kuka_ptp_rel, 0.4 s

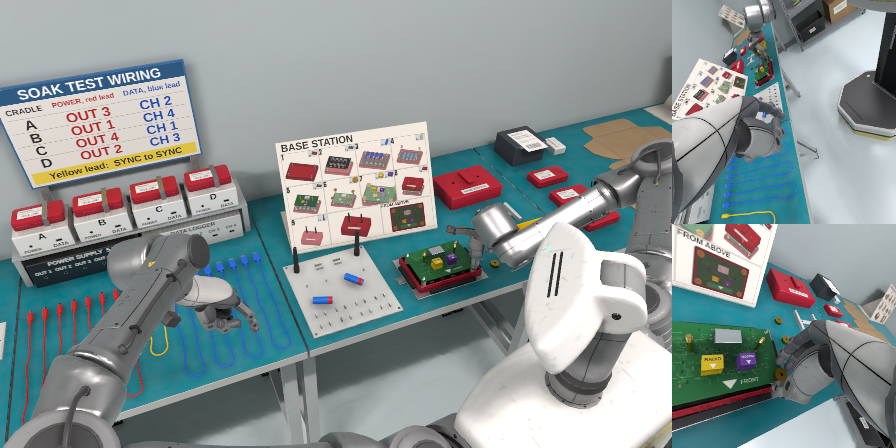R joints 77 82 -99 140 45 -88 134, 525 -357 54, 1 2 -100, 63 -77 -1, 26, tips 15 30 134, 26 71 136, 7 71 136, -11 43 71. L joints 114 91 -103 117 134 -63 -49, 512 321 231, 0 15 -99, -6 99 15, 0, tips 27 -85 102, 31 -119 131, 6 -44 70, -11 -41 63. Torso joints 625. Base. Camera -113 455 998, 65 -40 -65, -54 -84 -1

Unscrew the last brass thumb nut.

R: PTP_REL {A1 2.02, A2 -3.77, A3 1.24, A4 -2.25, A5 9.97, A6 -6.71, A7 12.16}
R: GRIP(26.0)
L: PTP_REL {A1 0.05, A2 0.07, A3 0.01, A4 0.09, A5 -0.01, A6 -0.01, A7 0.04}
